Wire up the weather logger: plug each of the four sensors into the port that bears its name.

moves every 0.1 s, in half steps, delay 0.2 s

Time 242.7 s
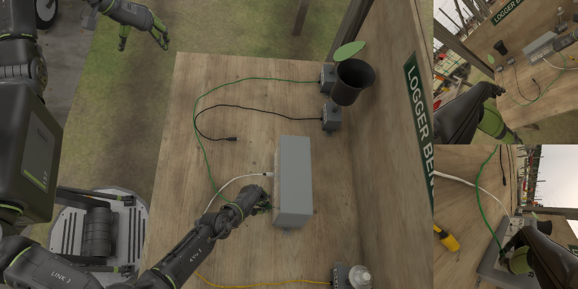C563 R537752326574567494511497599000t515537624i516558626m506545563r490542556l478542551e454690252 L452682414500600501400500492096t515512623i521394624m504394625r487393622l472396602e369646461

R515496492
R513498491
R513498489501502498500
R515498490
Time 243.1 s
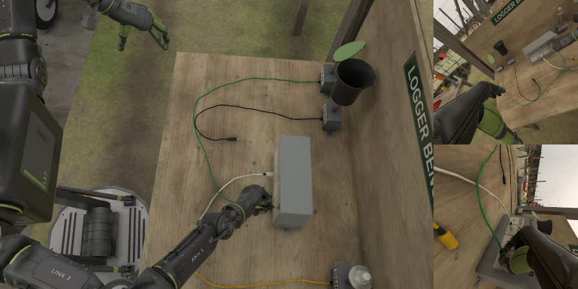C563 R538752326574567494510497599000t515537624i516558626m506545563r490542556l478542551e454688253 L452682414500600501400500492096t515512623i521394624m504394625r487393622l472396602e369646461

hold
hold
R513502489515502498500
R514502487526502497500
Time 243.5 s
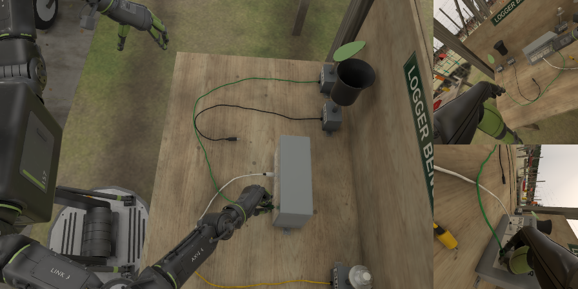C563 R538752326574567495511496599000t515537624i516558626m506545563r490542556l478542551e454688254 L452682414500600501400500492096t515512623i521394624m504394625r487393622l472396602e369646461

R514502487507500498500
R513502489479500500500
R514498494463502500500
R514498494465504501500
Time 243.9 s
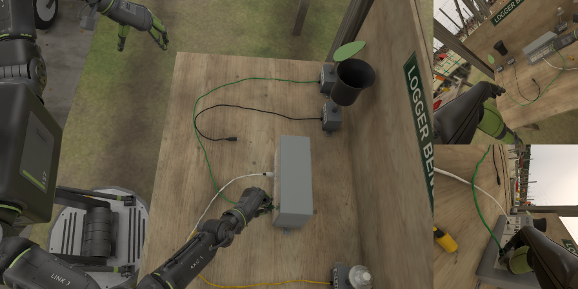C563 R538752326575567500510489599000t516537624i516558626m506545563r490542556l478542551e453693251 L452682414500600501400500492096t515512623i521394624m504394625r487393622l472396602e369646461

R515498490492504500500
R514500485517502498500
R513502483519502497500
hold
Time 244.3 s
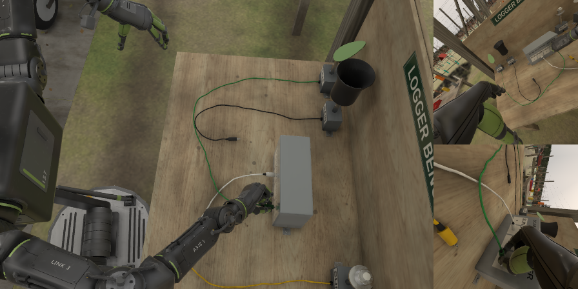C563 R538752326574567490511503599000t516537624i516558626m506545563r490542556l478542551e456683258 L452682415500600500400500492096t515512623i521394624m504394625r487393622l472396602e369646461

R514500487t501532484
hold
hold
hold
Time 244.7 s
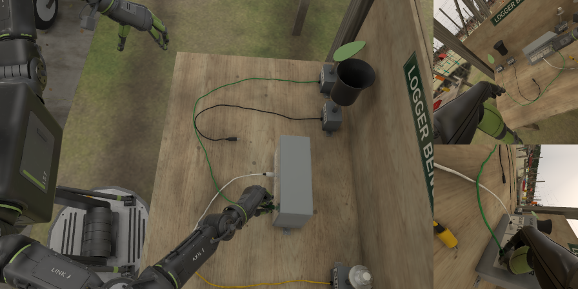C563 R539752326574567495510496599000t515537624i516558626m506545563r490542556l478542551e455688254 L452682414500600501400500492096t515512623i521394624m504394625r487393622l472396602e369646461

R509500488515502498500
R512502487526502497500
R514500487506502500500
R515498490481502501500
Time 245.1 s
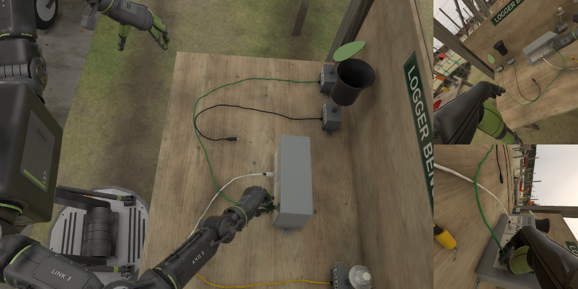C563 R539752325575566499511489599000t515537624i516558626m506545563r490542556l478542551e454690253 L452682414500600501400500492096t515512623i521394624m504394625r487393622l472396602e369646461

R515498490479502500500
R515500490490502499500
hold
hold
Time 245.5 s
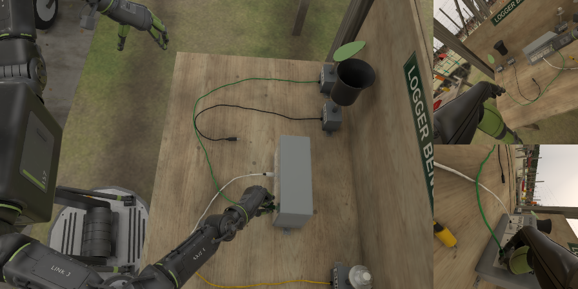C563 R539752326574567495510496599000t515537624i516558626m506545563r490542556l478542551e455687255 L452682415500600501400500492096t515512623i521394624m504394625r487393622l472396602e369646461

R516500486
hold
R518498486
hold
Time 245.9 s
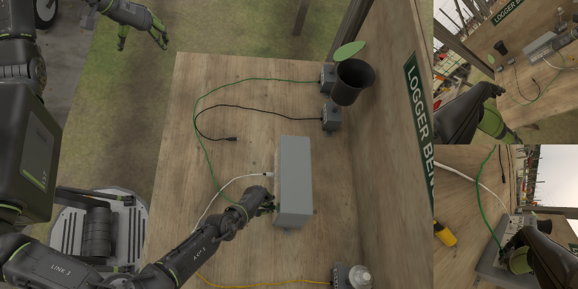C563 R539752326574567495510496599000t515537624i516558626m506545563r490542556l478542551e455686256 L452682414500600501400500492096t515512623i521394624m504394625r487393622l472396602e369646461

Rt504532485i507465482
hold
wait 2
R508500494t501517494i503481493
R501500498t499500500i500499500
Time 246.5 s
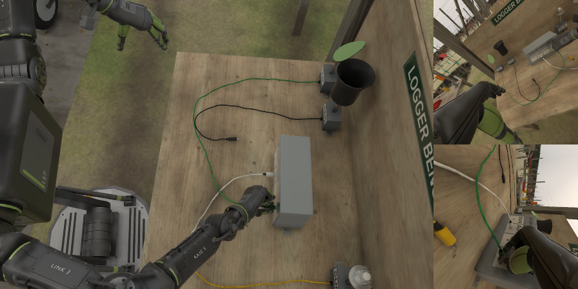C563 R540752326574567495510496599000t517537624i516558626m506545563r490542556l478542551e455685256 L452682414500600501400500492096t515512623i521394624m504394625r487393622l472396602e369646461

R496500499t500498500i500502500
R494498498t500497500i500504500
R485488500t499492500i499509499m500500502r500499502l500499502
R471476500t499491499i499508498m500501504r501497503l500498504
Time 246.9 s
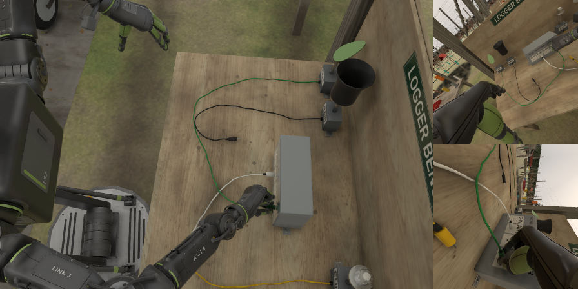C563 R539752326574567494511496599002t517535625i516559627m506545563r490542556l478542551e455687254 L452682414500600501400500492096t515512623i521394624m504394625r487393622l472396602e370646461

R450474494t499495500i499504499m500499504r500498506l500499503
R431482487t499499500m500498507r500499504l501498503
R420496480i500498500m500498506r500500503l501498503
R417506477500498500500m500501504r500500502
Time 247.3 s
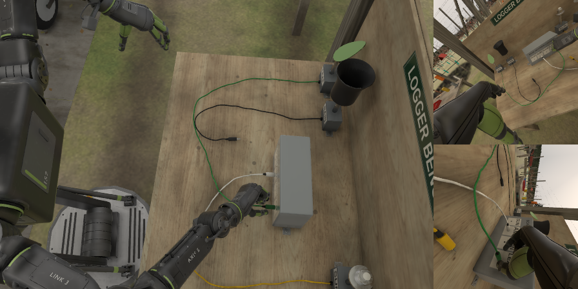C563 R534748325575566494511497599014t516527624i515567625m506545566r490540560l478540554e452688249 L452682414500600501400500492096t515512623i521394624m504394625r487393622l472396602e369646461

R420518476t500501500m500500502r500500502l500500502e462522448
R427526478m500500502r500500502
R454538485r500500502l500500501
R481546493m500500502r500500502l501500501
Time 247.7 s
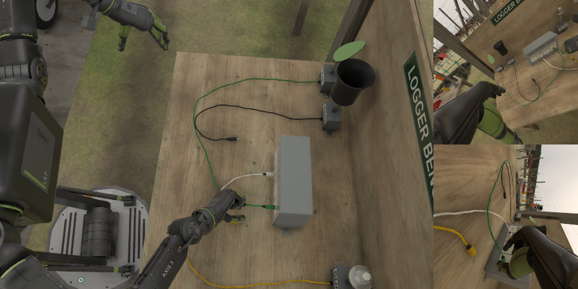C563 R517749321575566494510497599012t515528625i515566625m507544572r490540563l479538557e444693236 L452682414500600501400500492096t515512623i521394624m504394625r487393622l472396602e369646461

R497542497
R502528501l500501501
R500514500
R498506499
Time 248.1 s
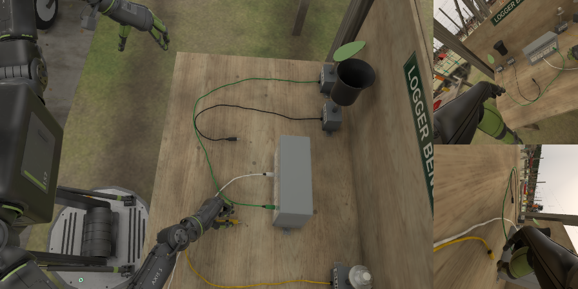C563 R511758319575566494511497599011t515528625i515566625m507543574r490540565l479538559e441700233 L452682414500600501400500492096t515512623i521394624m504394625r487393622l472396602e369646461

hold
hold
hold
R503504497502500501500
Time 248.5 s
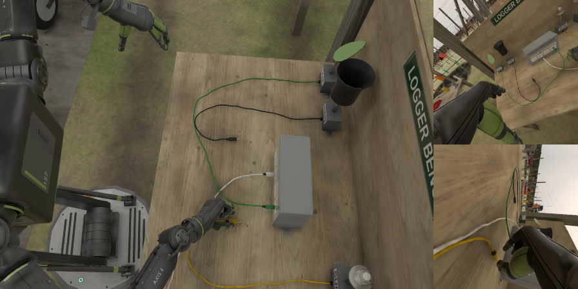C563 R511760319575566494511496599011t515528625i515566625m507543574r490540566l478539559e441702234 L452682414500600501400500492096t515512623i521394624m504394625r487393622l472396602e369646461

R505512497
R503522497501500502500
R501526498
R501520498
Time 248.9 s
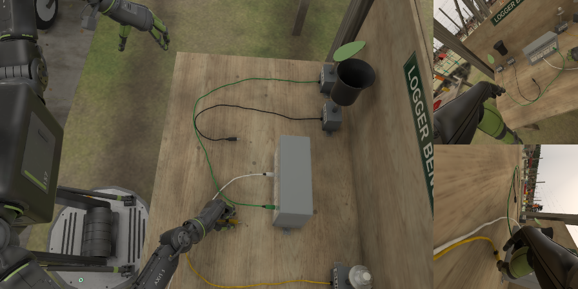C563 R512762319574567495511496599011t515528625i515566625m507543574r490540566l478539559e441703234 L452682414500600501400500492096t515512623i521394624m504394625r487393622l472396602e369646461

R498510499
hold
Rt503500500
hold
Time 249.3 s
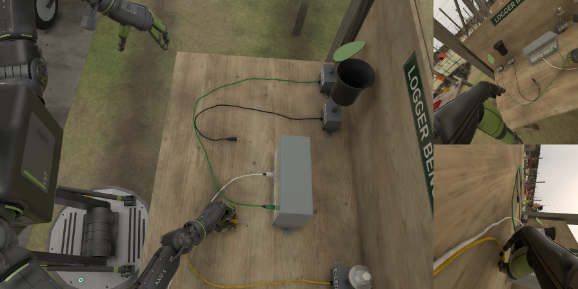C563 R512765318574567495511496599011t513528624i515566625m507543574r490540566l478539559e441706235 L452682414500600501400500492096t515512623i521394624m504394625r487393622l472396602e369646461

Rt504500500
Rt503506500i500496500
R499508498
Ri501495500
R499510498t503506500i501494500
R499510498498500501500t502506500i501494500
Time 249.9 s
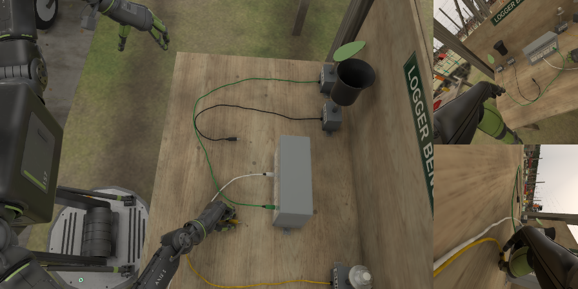C563 R512765319575567495511495599008t513531625i515564626m507543574r490540566l478539559e441706235 L452682414500600501400500492096t515512623i521394624m504394625r487393622l472396602e369646461

Rt502506500i501493500
R499510496t502506499i501492499
Rt501502499i501493499
R500510494t502509497i502488496m500500499r500501499l501500499
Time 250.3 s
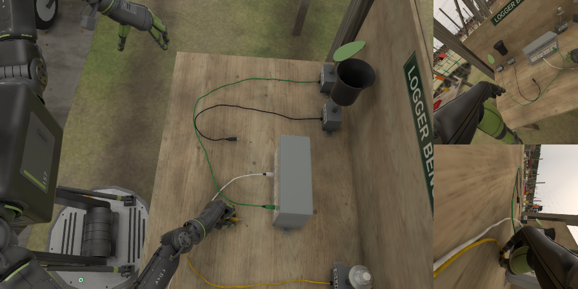C563 R512765319575566495510496599001t514536625i515561627m507543574r490540566l478539559e441706235 L452682414500600501400500492096t515512623i521394624m504394625r487393622l472396602e369646461

Rt502516494i503481493m500500497r500500497l501500497
Rt503521492i504476490
Rm500500497r500500497l501500497
R498506493m500500497r500500497l501500498
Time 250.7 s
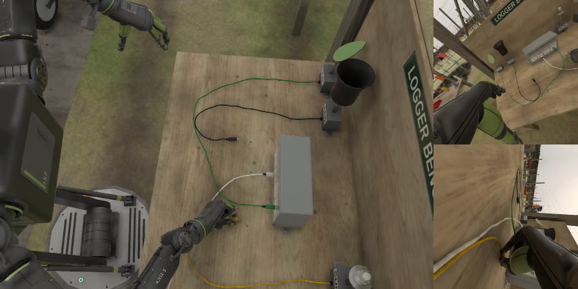C563 R512765319575566496510495599000t514538624i515561627m507544572r490540564l479539558e441706235 L452682414500600501400500492096t515512623i521394624m504394625r487393622l472396602e369646461

R494486492499502502500m500500497r500500497l500500498
R489462493m500500497r500500497l500500498
R492428500t502516494i503480492m500500497r500500497l500500498
R495414509500500500500t501510497i502486495m500500497l500501498
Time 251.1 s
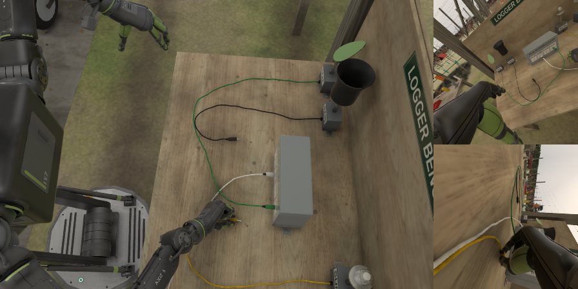C563 R512764318574567495511496599000t514538624i516560626m507544569r490540560l479539555e441705235 L452682414500600501400500492096t515512623i521394624m504394625r487393622l472396602e369646461

R512430541t501508497i502488496m500500497r500501498l500501498
R530458572t501509497m500500497e548472559
R539482592500498500500i502489497l500501499e557484580
R541494598m500501498r499501499l500501499
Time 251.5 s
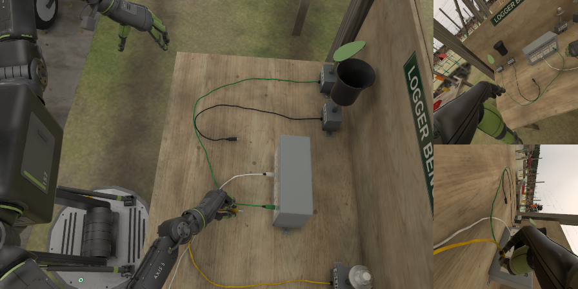C563 R513749324574567495510495599000t514536624i516559626m507544565r491540558l479540552e443695235 L452682414500600501400500492096t515512623i521394624m504394625r487393622l472396602e369646461

R538500597500498500500t501513496i502488496
R538494597t502515495i502485495r499501499l500501499
R539498594501498498500t502517494i503484494r500502499
R539500592t502519493i503482493
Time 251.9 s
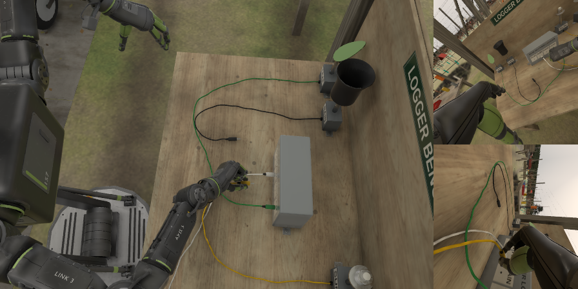C563 R522748345574567496509496599000t514536624i516559626m507545563r490541557l478541551e454693254 L452682414500600501400500492096t515512623i521394624m504394625r487393622l472396602e369646461

R541506571t502521493i503480492
R541510548t503521492i503479491
R535514522
R526512503501498498500
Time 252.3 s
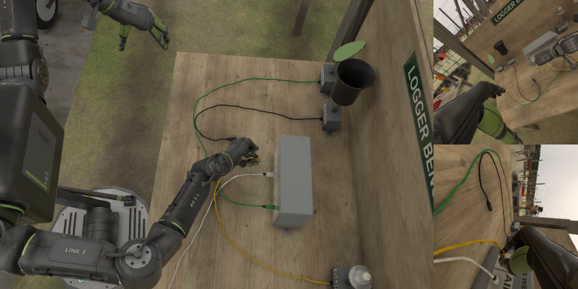C563 R531750363574567496509496600000t514537624i516558626m507545563r490543556l478542551e460694274 L452682414500600501400500492096t515512623i521394624m504394625r487393622l472396602e369646461

R514508494t502518493i502482493
R505502495t502512496i501488496
Rt502510497i501490497
R498498499
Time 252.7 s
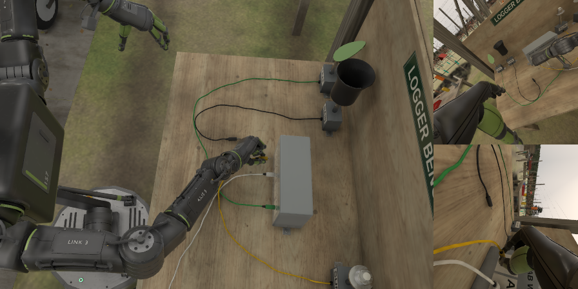C563 R536753365574567497508496600000t514537624i516558626m507545563r490543556l478542551e461695281 L452682414500600501400500492096t515512623i521394624m504394625r487393622l472396602e369646461

hold
hold
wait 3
R502496494500506500500
R504494493500512500500
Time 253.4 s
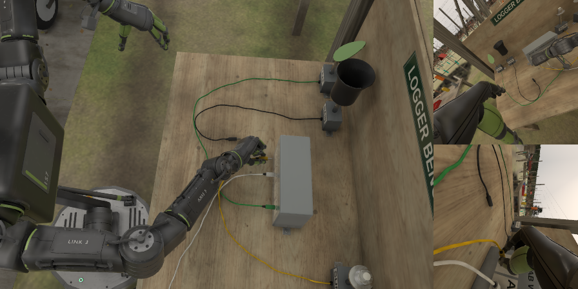C563 R536753365574567497508496600001t515536625i516559626m507545563r490543556l478542551e461695282 L452682414500600501400500492096t515512623i521394624m504394625r487393622l472396602e369646461

R507494496500510500500
R508496500
R508498500e500494515
R508500500e500494515
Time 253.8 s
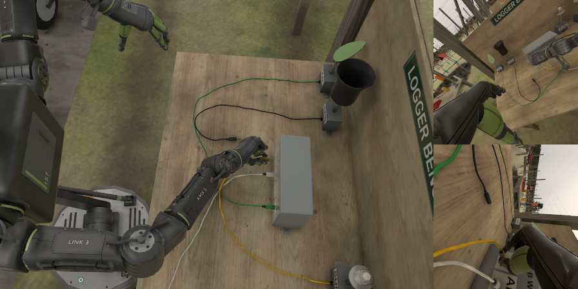C563 R537752364574567493513496599001t515536625i516559626m507545563r490543556l478542551e461696282 L452682414500600501400500492096t515512623i521394624m504394625r487393622l472396602e369646461

R509498498e501496513
R507498496e501498511
Re500494506
Rt500513496i501488496
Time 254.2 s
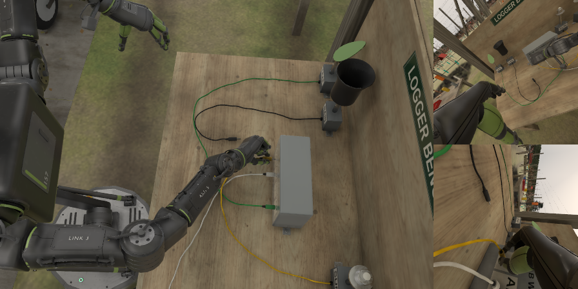C563 R539753365573567493514496599001t515536625i516559626m507545563r490543556l478542551e461695285 L452682414500600501400500492096t515512623i521394624m504394625r487393622l472396602e369646461

Rt500515495i502485495
Rt500517494i502483494
Rt501519492i503481492
R504498493t501521491i504479491
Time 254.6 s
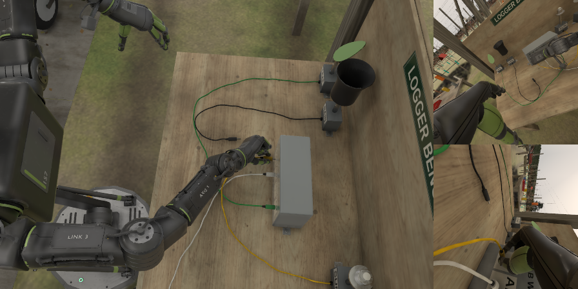C563 R540752365574567493513496599000t515537625i516559626m507545563r490543556l478542551e461694285 L452682414500600501400500492096t515512623i521394624m504394625r487393622l472396602e369646461

R507498489t501521492
R509498490t501520492
R511496491
R511496491
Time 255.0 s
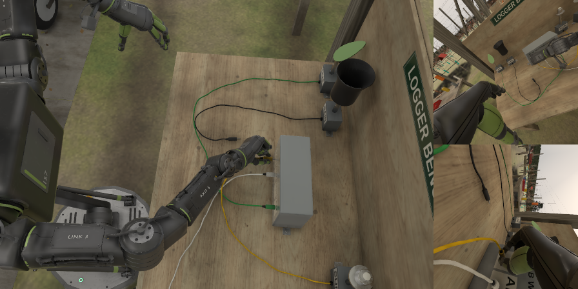C563 R540753364573567493513496599000t515537624i517558626m507545563r490543556l478542551e461694285 L452682414500600501400500492096t515512623i521394624m504394625r487393622l472396602e369646461

hold
hold
hold
R510498492t504529487i503471486
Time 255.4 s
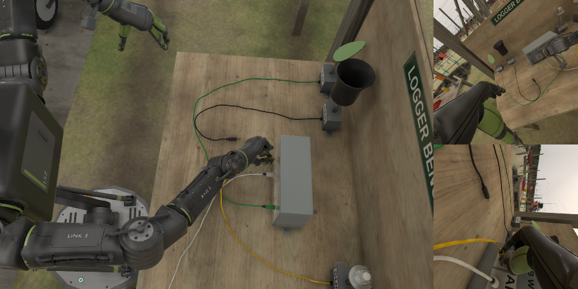C563 R541752364573567493513496599000t515537624i518558626m507545563r490543556l478542551e461694286 L452682414500600501400500492096t515512623i521394624m504394625r487393622l472396602e369646461

R512496493t504532485i504469484
R515496492
R516496488502502499500i505469484
R516500486515502498500
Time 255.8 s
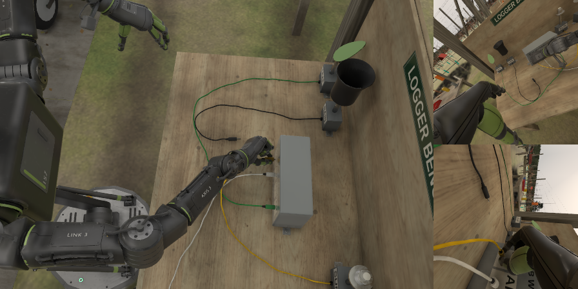C563 R541752364573568493513496599000t515537624i517558626m507545563r490543556l478542551e461694287 L452682414500600501400500492096t515512623i521394624m504394625r487393622l472396602e369646461

R515502483523502498500
R514502485504502499500
R517500490479502500500
R519498493465502501500
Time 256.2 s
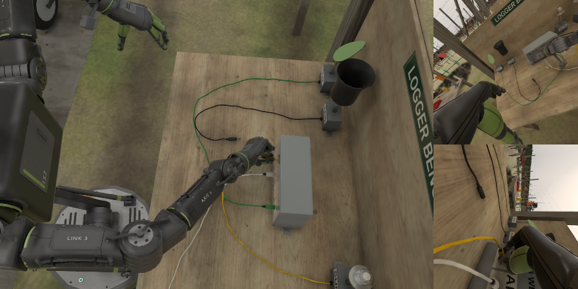C563 R542752364574568500513486598000t517538624i516558626m507545563r490543556l478542551e460698283 L452682414500600501400500492096t515512623i521394624m504394625r487393622l472396602e369646461

R517498492467504499500e496464551
R511498489492504498500e500496508
R509500484517502498500
R509500482519500499500t500531485
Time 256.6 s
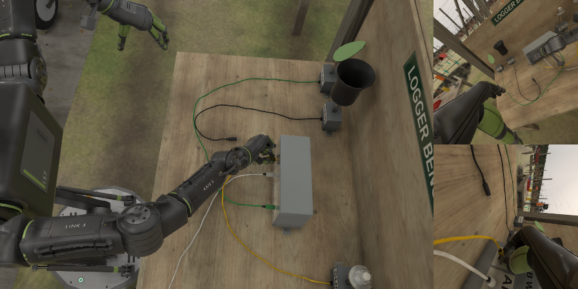C563 R543752364573567487513505599000t518538624i516558626m507545563r490543556l478542551e461689293 L452682415500600501400500492096t515512623i521394624m504394625r487393622l472396602e369646461

hold
hold
hold
R504498493t499517494i503483494
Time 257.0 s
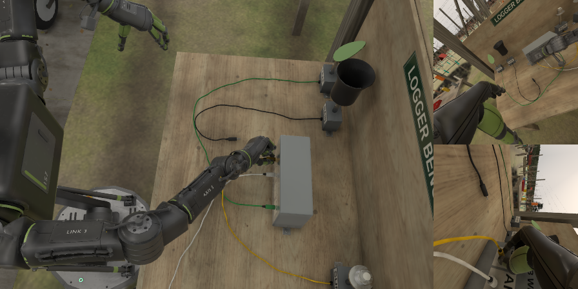C563 R543752364573568494512495599000t517538624i516558626m507545563r490543556l478542551e461692288 L452682414500600501400500492096t515512623i521394624m504394625r487393622l472396602e369646460

R499498498t500501500i500500501
R497498497t500498500i500502500
R494496498t500496499i499504499
R484486500t499492499i499507498m500500502r500499502l500499501
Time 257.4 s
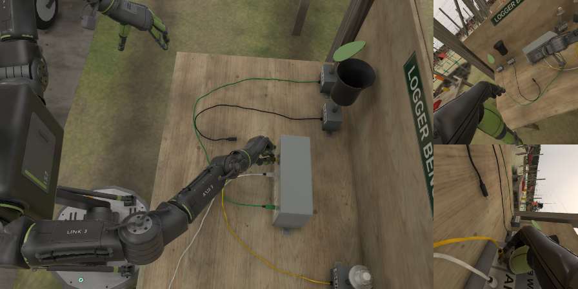C563 R543752364573568493513496599000t517537625i516558626m507545563r490543556l478542551e461692288 L452682414500600501400500492096t515512623i521394624m504394625r487393622l472396602e369646460

R470476502t499492500i499507499m500500504r500497503l501497503
R453474518500498500500t499495500i500503500m500499504r500498506l500499504
R439482535500494500500m499499507r500499504l500499503
R433492548501492498500t499500500m499500504l501499506
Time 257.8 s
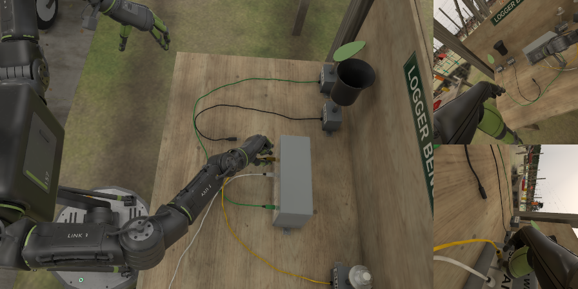C563 R540750364573568493514496599010t516530624i515565625m507545565r490541557l478541552e461691285 L453682414500600501400500492096t515512623i521394624m504394625r487393622l472396602e369646461

R431502556501490498500m499501504r500500502
R430506560500488500500m500500502r500500502
R432506558498488499500m500500502r500500502
R435514557498488499500m500500502r500500502
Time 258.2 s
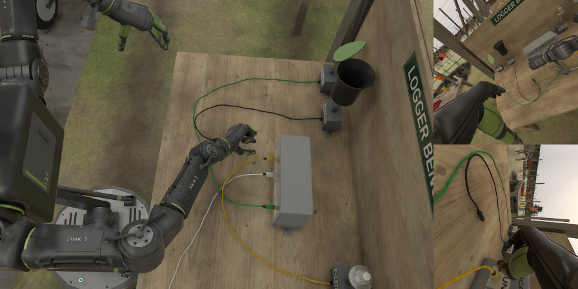C563 R526748374574567497508495600012t515528624i515566625m506544570r490540562l479539558e461693285 L452682414500600501400500492096t515512623i521394624m504394625r487393622l472396602e369647461

R440524554501488498500m500500502r500500502e497520534
R463538536r500500502e495528528
R486548515500498500500e493538519
R499542502m500500501
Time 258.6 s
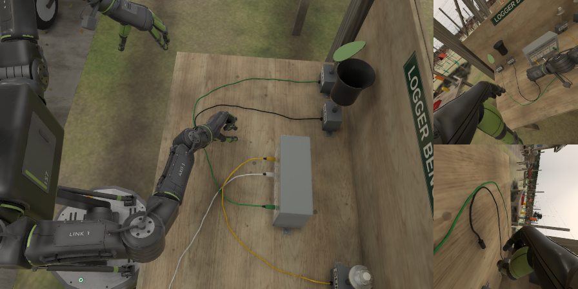C563 R513751387575566503499496600011t515528624i515566625m506544573r490540565l479539559e460697290 L452682414500600501400500492096t515512623i521394624m504394625r487393622l472396602e369646461

R501528498
R501514498
R499506498
hold
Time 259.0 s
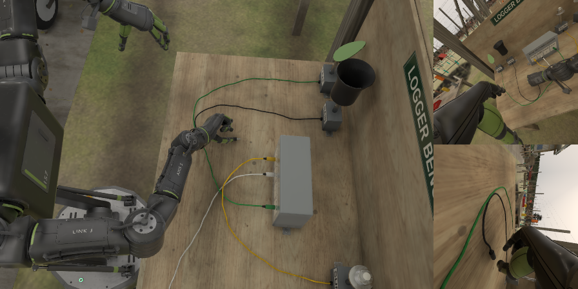C563 R512760389575566503499496600011t515528624i515566625m506544574r490540566l479539559e459703293 L452682414500600501400500492096t515512623i521394624m504394625r487393622l472396602e369646461

hold
hold
R501504498500498500500
R503512497502498501500
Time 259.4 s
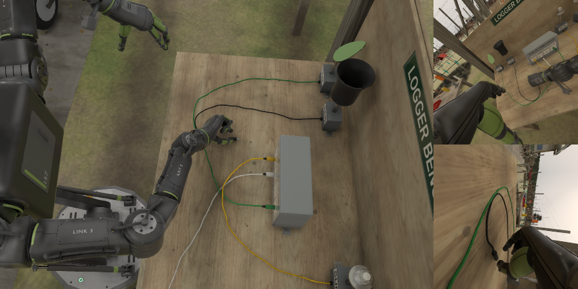C563 R512761389575566504499496600011t515528624i515566625m506544574r490540566l479539559e459704293 L452682414500600501400500492096t515512623i521394624m504394625r487393622l472396602e369646461

R502522499
R501526498
R498518499500498500500
R498510499
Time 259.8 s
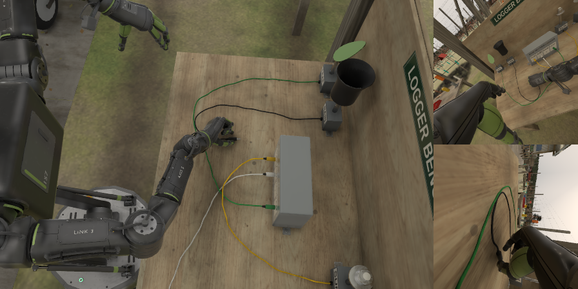C563 R513765389574567505498495600011t515528624i515566625m506544574r490540566l479539559e459706293 L452682414500600501400500492096t515512623i521394624m504394625r487393622l472396602e369646461

R499508498t502501500i500499500
Rt503508498i501493498m500500499r500500499l500501499
Rt503514496i502487496m500500497r500500497l500500497
Rt504516496i503485496
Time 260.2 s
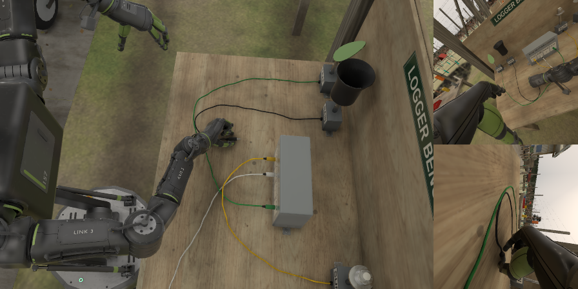C563 R512766390575566505497495600011t513528624i515565625m506544574r490540566l479539559e458708294 L452682414500600501400500492096t515512623i521394624m504394625r487393622l472396602e369646461

Ri502487496m500500497r500500497l501500497
Rt501503500i501493498m500500497r500500497l501501497
Rt501501500m500500497
R498508493501502502500t502507498i502488496m500500497r500500497l500500498
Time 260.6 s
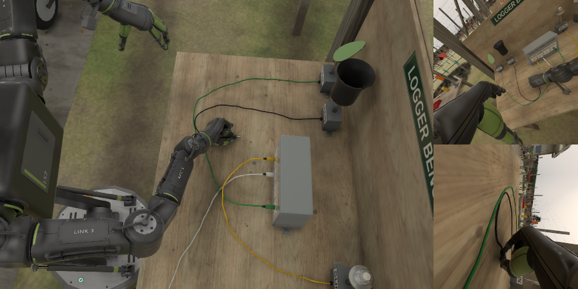C563 R513766390575566506497495600000t514538622i516561624m506544571r490540562l479539556e458708294 L452682414500600501400500492096t515512623i521394624m504394625r487393622l472396602e369646461

R498508493504502501500t503511496i503484495m500500497l500500498
Rt503512496m500500497r500501497
R498508493499500502500t503513496i503484495m500500497l500501498
Ri503483494m500500497
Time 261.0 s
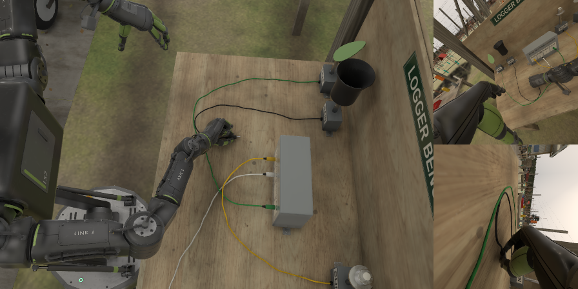C563 R512766390575566507497493600000t514538622i516560624m507544567r490540559l479540553e458710293 L452682414500600501400500492096t515512623i521394624m504394625r487393622l472396602e369646461

Rm500501498r499501499l500501499
Rt503513495i503482493m500501498r499501499l500501499
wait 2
Rr500501499
hold
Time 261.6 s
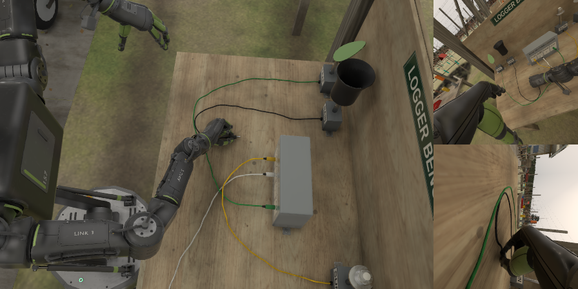C563 R512766390574566507497493600000t514538622i516560625m507545563r490542556l478541551e458710293 L452682414500600501400500492096t515512623i521394624m504394625r487393622l472396602e369646461

R499504496
R495488495496500501500
R491466495494500500500
R490434497t502511496i502485495
R491420493t501506499i501492498l500501500
R505428468500504500500t501504499i501494498e510440472
